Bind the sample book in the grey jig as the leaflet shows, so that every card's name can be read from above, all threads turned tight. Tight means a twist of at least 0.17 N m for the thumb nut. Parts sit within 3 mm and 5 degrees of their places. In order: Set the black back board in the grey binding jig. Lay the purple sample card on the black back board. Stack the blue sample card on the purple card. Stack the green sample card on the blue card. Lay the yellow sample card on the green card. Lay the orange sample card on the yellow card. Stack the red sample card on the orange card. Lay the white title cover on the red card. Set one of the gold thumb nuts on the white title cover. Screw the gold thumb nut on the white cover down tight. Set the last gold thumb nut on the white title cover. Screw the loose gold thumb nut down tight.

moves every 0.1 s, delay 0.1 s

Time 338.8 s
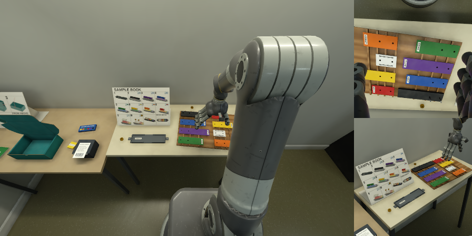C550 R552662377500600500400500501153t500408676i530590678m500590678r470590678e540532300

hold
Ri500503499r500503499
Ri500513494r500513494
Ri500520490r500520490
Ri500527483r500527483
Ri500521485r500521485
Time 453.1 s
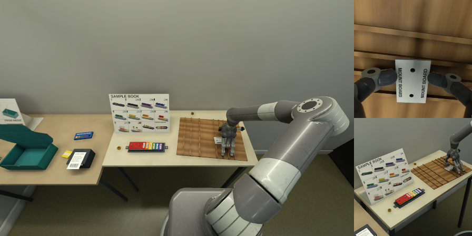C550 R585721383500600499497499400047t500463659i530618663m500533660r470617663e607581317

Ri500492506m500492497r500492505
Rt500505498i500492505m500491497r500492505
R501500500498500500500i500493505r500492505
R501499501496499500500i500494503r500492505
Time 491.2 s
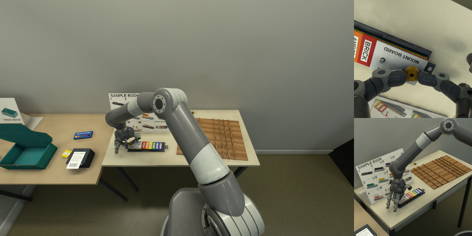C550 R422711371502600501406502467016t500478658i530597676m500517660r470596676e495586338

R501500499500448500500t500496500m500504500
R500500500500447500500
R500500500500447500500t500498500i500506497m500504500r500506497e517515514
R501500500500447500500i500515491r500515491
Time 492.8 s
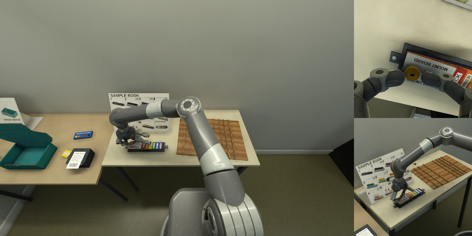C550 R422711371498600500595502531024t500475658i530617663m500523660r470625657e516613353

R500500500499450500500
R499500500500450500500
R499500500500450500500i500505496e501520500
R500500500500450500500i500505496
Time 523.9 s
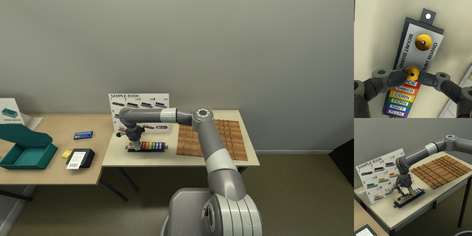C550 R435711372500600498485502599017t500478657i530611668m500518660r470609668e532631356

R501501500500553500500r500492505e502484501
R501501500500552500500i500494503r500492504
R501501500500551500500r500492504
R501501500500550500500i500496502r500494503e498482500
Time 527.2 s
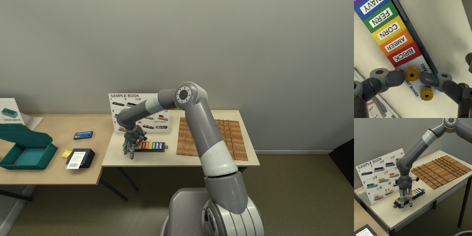C550 R435711371501600502454502411023t500475658i530596676m500521660r470596676e515589348

R501500500500447500500i500516490r500516490
R501500500500448501500i500514489r500515489e517520509
R501500500500448501500i500511491r500511491
R501501501500448500500i500508493r500507494e515521507
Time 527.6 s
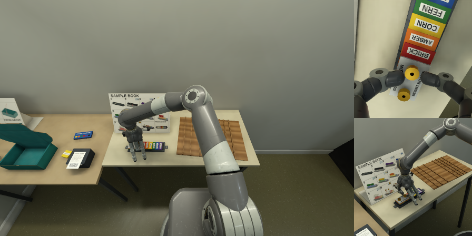C550 R436711371499600502534502406024t500475658i530616664m500522660r470617664e523597352

R500500501501448500500r500504497
R500501501500449500500i500502498e511524506
R500500500500449500500
R501500501500450500500e509523504
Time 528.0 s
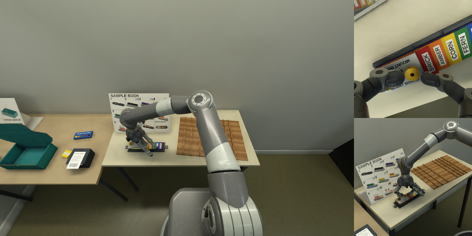C550 R436711371498600501591502459024t500475658i530624657m500522660r470625657e528607355

R500500500500451500500
R500501500500451500500
R500501501500450500500e506521501
R500500500500450500500
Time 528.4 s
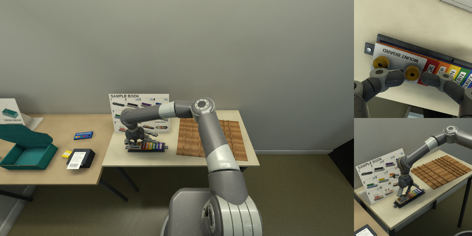C550 R436712371498600499594502534024t500475658i530624657m500522660r470625657e531616356

R500500500500451500500e504521500
R499499500500450500500
R499500500500449500500e501521499
R499500500500448500500
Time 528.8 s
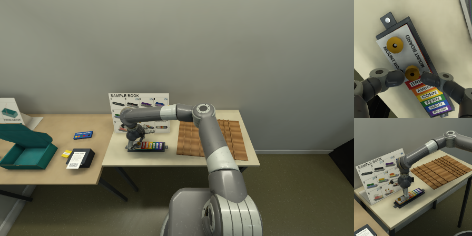C550 R436711372499600498543502590024t500475658i530624657m500522660r470625657e532624356

R500501500500448500500
R499500500500448500500e497518498
R499500499500450500500
R499500499500467500500
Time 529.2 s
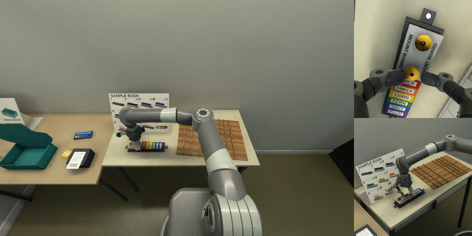C550 R435711372501600498465502594024t500475658i530624657m500522660r470625657e532633356

R500500500500487500500
hold
hold
Rt500503500m500497500
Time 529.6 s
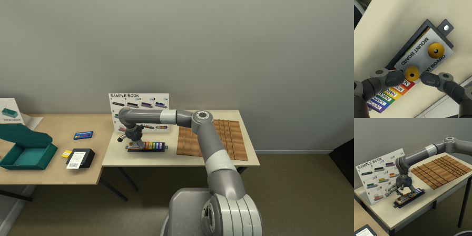C550 R435711372501600498438502579024t500475658i530624657m500522660r470625657e532635355

Rt500505500m500495500
Rt500505500m500495500
Rt500504500m500495500
Rt500499499m500499499
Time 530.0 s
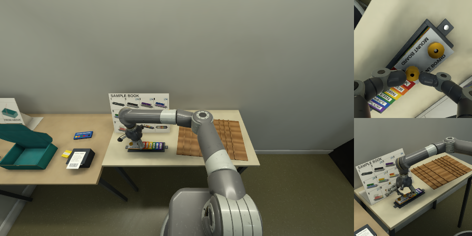C550 R435711372501600498439502579018t500478658i530624657m500519660r470625657e531635355

Rt500501498i500499502m500496497r500498502
Rt500503497i500496504m500493496r500494505
Rt500504498i500493506m500493497r500493506
R500499500500501500500t500505498i500493506m500492497r500492506
R500500500500518500500i500492506r500492506e502498500
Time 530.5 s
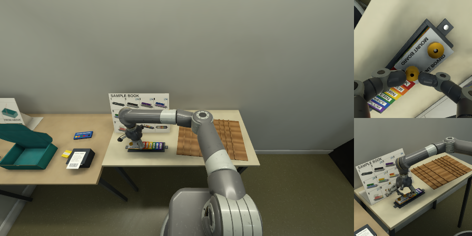C550 R435711372501600498439502579017t500478658i530621660m500518660r470620661e531635355

R501501500500539500500i500492506r500492506
R501501500500550500500t500506498i500492506r500492505e502485502
R501501500500552500500i500492505r500492505
R501502500500552500500i500492505r500492505e500483502
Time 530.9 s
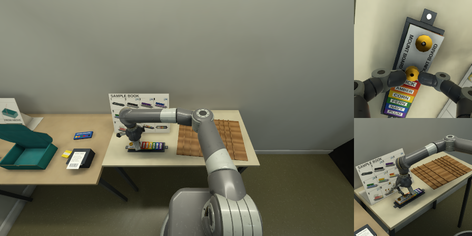C550 R435711372500600498484502599017t500478658i530612667m500518660r470610668e532631356

R501502499500552500500i500493504r500492505e502485501
R501501499500552500500i500493504
R501501499500551500500e499482501
R501501499500550500500
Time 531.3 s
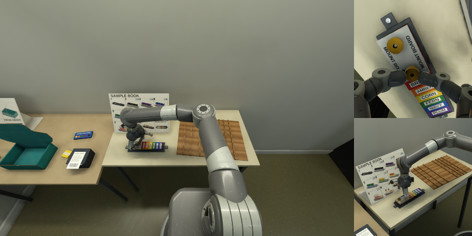C550 R436711372499600499559502580017t500478658i530602673m500518660r470601674e532623356

R501501499500549500500t500505497i500497501e498481499
R501501499500549500500
R500501499500549500500i500497501e494480498
R500501499500550500500i500497501
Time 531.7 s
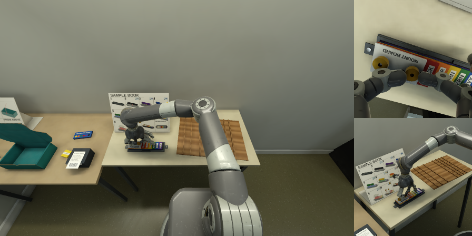C550 R436710371498600500599502517017t500478658i530598675m500518660r470600675e531613356

R500501499500551500500e492481497
R500501499500551500500
R499501499499551500500
R499501499500552500500e488481494
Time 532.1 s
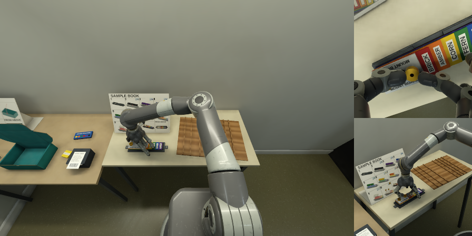C550 R436711371498600502582502443017t500478658i530595676m500518660r470600675e527605354

R499501500500552500500
R499501500500552500500
R499501500500553500500e484482492
R499501500500554500500
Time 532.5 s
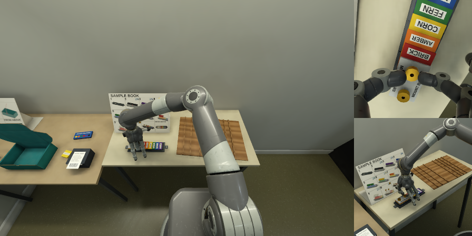C550 R435711371500600502516502401017t500478658i530595676m500518660r470600675e521595351

R499501501500554500500
R499501501500554500500
R499500501500554500500e485486490
R500500501500554500500
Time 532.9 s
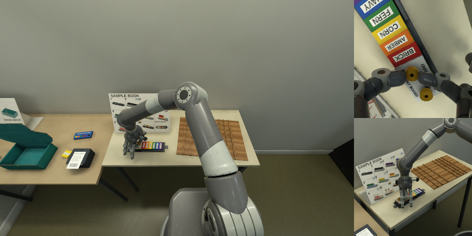C550 R435711371501600502437502422017t500478658i530595676m500518660r470600675e513587347

R500500501500540500500
R500500500500518500500
hold
hold
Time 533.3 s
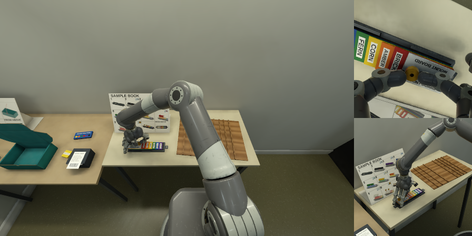C550 R435711371502600501405502469017t500478658i530595676m500518660r470600675e509583344

Rt500504498m500495498
R500499500500496500500t500501499m500498499
R501499500500476500500t500499500m500501500
R501500499500455500500t500497500m500503500
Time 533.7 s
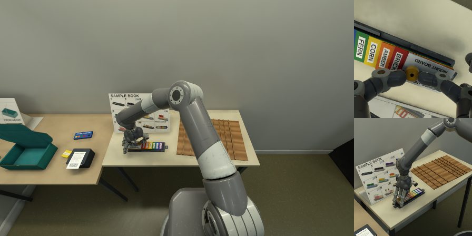C550 R435711371502600501406502467017t500478658i530595676m500518660r470600675e509584344

R501500499500447500500t500496500m500504500e518516512
R501500500500446500500t500498500i500508496r500507496
R501500500500445500500i500517491r500514491
R500500499500445500500i500517490m500501500r500518487e518520511
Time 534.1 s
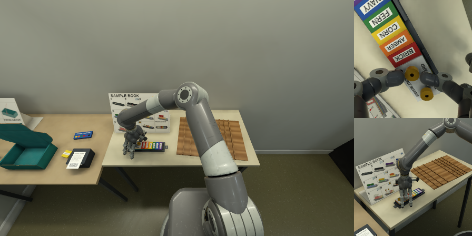C550 R435711371501600502453502411023t500475658i530596675m500521660r470601674e516589348

R500500499500446500500i500516489r500516488
R501501501500448500500i500514490r500511491
R501501501500448500500r500507495e515519507
R501500500500448500500i500506495r500504497
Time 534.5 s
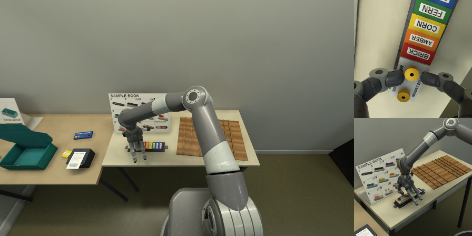C550 R436711371500600502534502406024t500475658i530618662m500522660r470620660e522598352

R501500500500449501500e514521506
R501500501500449501500e514524506
R500500501500449500500i500504497
R500500501501450500500e509520503
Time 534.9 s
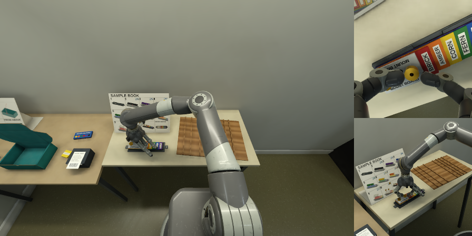C550 R436711371498600501591502459024t500475658i530621660m500522660r470624657e529607355

R500501500501450500500i500502498
R500500500500450500500i500501499e507522502
R500500501500451500500
R500501500500451500500
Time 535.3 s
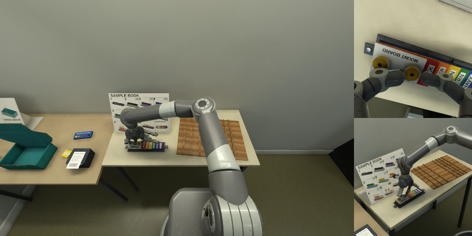C550 R436711371498600500594502535024t500475658i530625657m500522660r470624657e531616356

R499500500500450500500e502520500
R499499500500450500500
R500501500500449500500e501522499
R499500500500448500500
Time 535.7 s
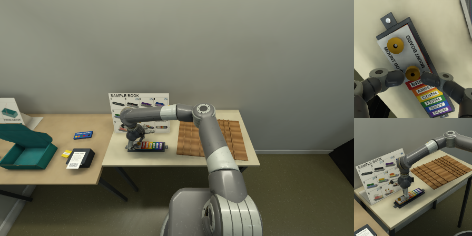C550 R436711371499600498543502590024t500475658i530625657m500522660r470624657e532624356

R499500500500448500500e498519498
R499500500500448500500
R500501499500450500500e497516498
R500500500501467500500
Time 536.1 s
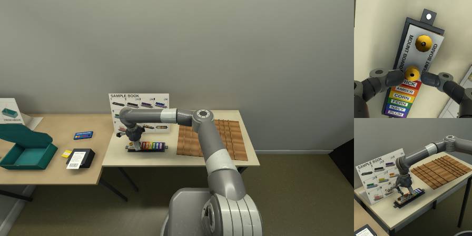C550 R435711372500600498465502594024t500475658i530625657m500522660r470624657e532633355

R500500500501487500500
hold
hold
Rt500503500m500497500
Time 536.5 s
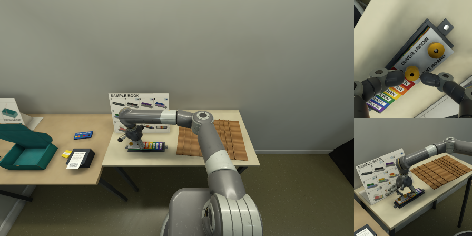C550 R435711372501600499438502579024t500475658i530625657m500522660r470624657e532636355

Rt500505500m500495500
Rt500505500m500495500
Rt500504500m500495500
Rt500500499m500498499
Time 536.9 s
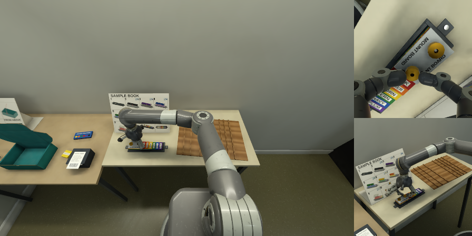C550 R435711372501600499439502579018t500478658i530625657m500519661r470624657e532636355

Rt500501498i500497503m500496497r500498502
Rt500503497i500493506m500493496r500493506
Rt500504497i500493506m500493496r500493506
R500500500500502500500t500505498i500492506m500492497r500492506
R500500500500518500500i500492506r500492506e501498500
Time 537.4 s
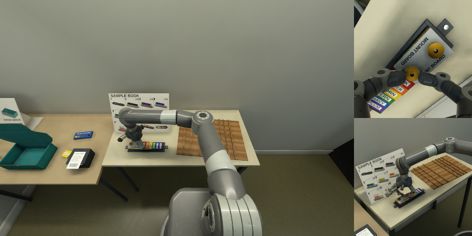C550 R435711372501600499439502579017t500477658i530619662m500518660r470619662e532636355

R501501500500539500500i500492506r500492506
R501501500500550500500i500492505r500492505e502485502
R501501500500552500500i500492505r500492505
R501502499499552500500i500492505r500494504e500482502
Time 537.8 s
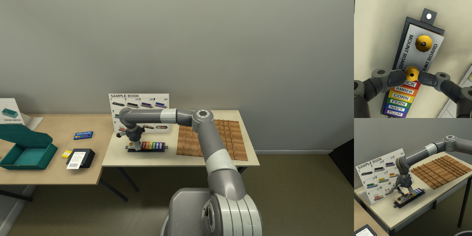C550 R435712372500600499483501599017t500477658i530610669m500518660r470610669e532632356

R501502499500552500500i500492504r500493504e502485501
R501501499500552500500r500496502
R501501499500551500500
R501501499500550500500i500495502r500498501e499484500
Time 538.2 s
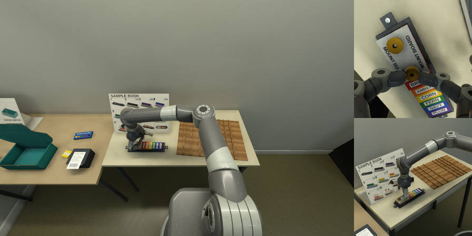C550 R436712372499600499559502580017t500477658i530600674m500518660r470601674e532624356

R500501499500549500500
R500501499500549500500r500497501
R500501499500550500500e496479498
R500501499500550501500r500498501
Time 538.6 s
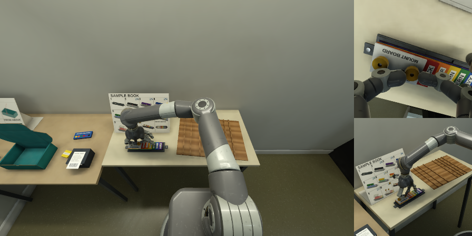C550 R436711371498600500599502517017t500477658i530595676m500518660r470599675e530614356

R500501499500550500500r500497501e493481497
R500501499500551500500
R499501499500552500500e489480495
R499501499500552500500
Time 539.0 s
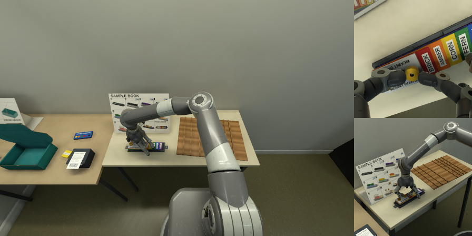C550 R436712371498600502582503443017t500477658i530595676m500518660r470595676e528605355

R499501500499552500500
R499501500499552500500e486482493
R499501500500553500500
R499501500500554500500e484482491
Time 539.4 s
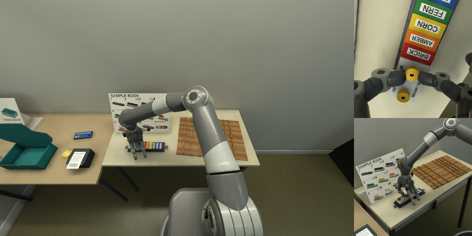C550 R436711371499600502516502401017t500477658i530595676m500518660r470595676e522596352

R499501500500554500500
R500501500500554500500
R500501501500554500500e483486490
R500501501500554500500
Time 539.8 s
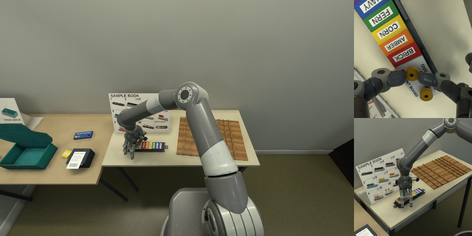C550 R435711371501600502437502422017t500477658i530595676m500518660r470595676e514588347

R500501501500540500500
R500501500500518500500
hold
hold
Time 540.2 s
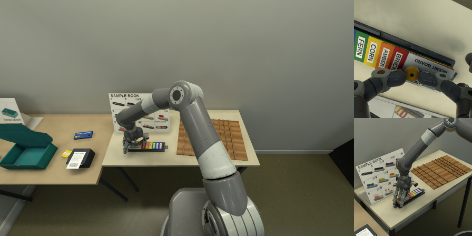C550 R435711371502600501405502469017t500477658i530595676m500518660r470595676e509584344

R501500500t500504498m500495498
R501500500500495500500t500501499m500498499
R501500500500476500500t500499500m500501500
R501500499500455500500t500497500m500502500e515514511
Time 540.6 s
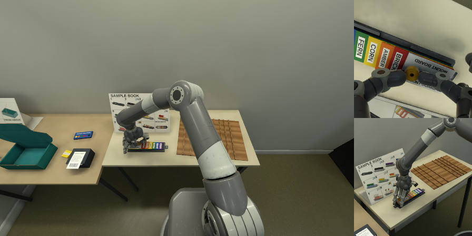C550 R435711371502600501406502467017t500477658i530595676m500518660r470595676e509584344

R501500499500446500500t500496500m500504500
R501500500500445500500t500498500i500512494m500504500r500512494
R500500499500445500500i500520489r500520489e517518511
R500500499500446500500i500520488r500520488
